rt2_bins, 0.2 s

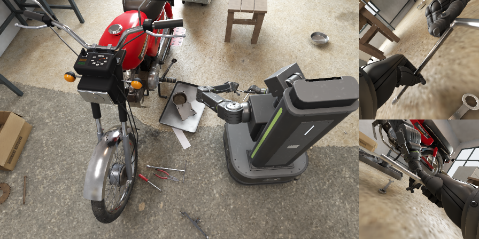R 495 -13 47, 21 64 -74, 48 59 65, 0, tips 53 81 66, 19 38 46, 4 37 44, -11 35 40, -24 37 44. L 533 64 29, 6 -5 -100, -80 59 -7, 0, tips 9 -47 98, 17 -25 96, 5 -38 50, -8 -36 47, -18 -35 43. Base. Camera -511 445 1551, 48 4 -88, -5 -100 -7

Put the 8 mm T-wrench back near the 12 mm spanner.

0 128 129 127 127 126 128 255 128 128 128 128 128 128 128 128 128 128 129 126 127 129 127 128 128 127 128 128 128 255 128 128 128 128 128 128 128 128 128 128 128 128 128 128 128 128 128 128
